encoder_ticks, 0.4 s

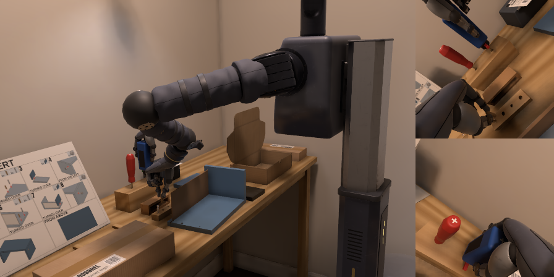R joints 73 -3 -88 59 39 -69 70, 648 97 162, 1 0 -100, 100 3 1, 38, tips 15 19 125, 24 72 126, 6 73 125, -10 41 59, -22 41 54. L joints 75 45 -112 114 26 -69 87, 492 197 82, -2 17 -99, -100 2 2, 0, tips 15 -37 124, 16 -55 126, 6 -44 67, -10 -41 59, -21 -40 54. Torso joints 746. Base. Camera -384 1145 569, 56 -79 -23, -82 -57 -4
2883,2009,1047,2723,2487,1268,2849,38,15,19,125,24,72,126,6,73,125,-10,41,59,-22,41,54,2905,2564,771,3340,2341,1263,3038,0,15,-37,124,16,-55,126,6,-44,67,-10,-41,59,-21,-40,54,746,0,0,2048

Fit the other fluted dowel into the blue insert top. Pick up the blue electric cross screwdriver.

2884,2010,1047,2723,2488,1268,2849,24,15,25,124,23,69,125,6,70,124,-10,41,59,-21,41,54,3048,2707,724,3406,2544,1448,2709,0,16,-43,122,17,-50,124,6,-44,66,-11,-42,59,-21,-40,54,745,0,0,2048
